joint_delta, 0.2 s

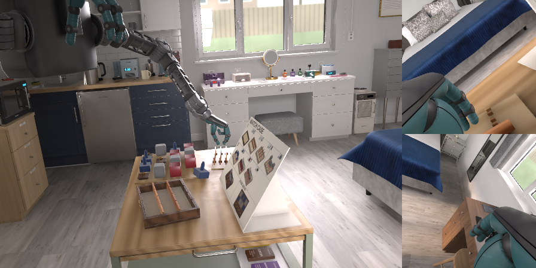R joints 77 67 -49 89 -108 83 -163, 598 -448 606, 0 0 -100, 100 0 0, 96, tips 15 -12 123, 21 106 124, 4 106 125, -13 107 122. L joints 34 72 -81 93 6 -34 99, 458 474 107, 5 -1 -100, -93 -37 -4, 13, tips 15 -33 124, 24 -61 125, 7 -60 125, -10 -41 66. Torso joints 569. Base. Camera 1032 -936 590, -42 87 -28, 91 41 -7

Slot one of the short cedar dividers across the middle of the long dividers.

R503499500498500503499500t500500500 L526491461425501571493499i500500500m500500500r500500500 T498 B500500500
